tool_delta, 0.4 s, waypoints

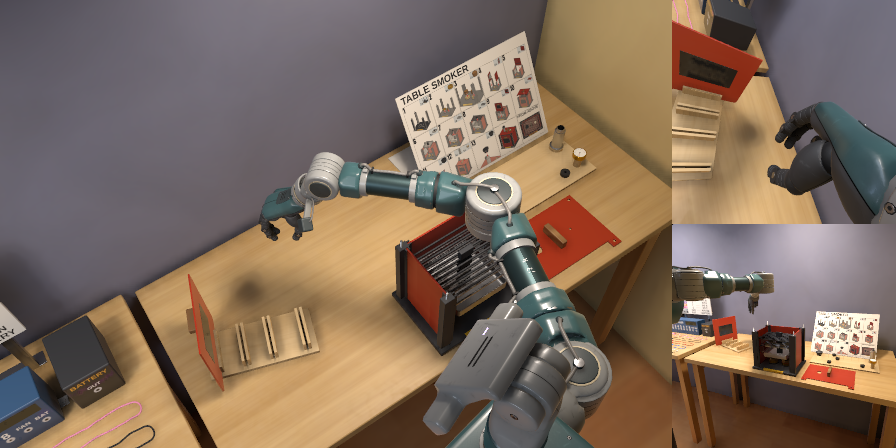R -215 1201 853, -1 100 0, -98 -1 20, 30, tips 15 24 124, 23 69 125, 6 69 125, -10 40 66, -21 39 59. Base. Camera 1477, -7 81 59, 100 9 0

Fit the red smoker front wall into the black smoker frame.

R500500500500500500501t501500500i500500500m500501500r500500500l500500500 B509434627
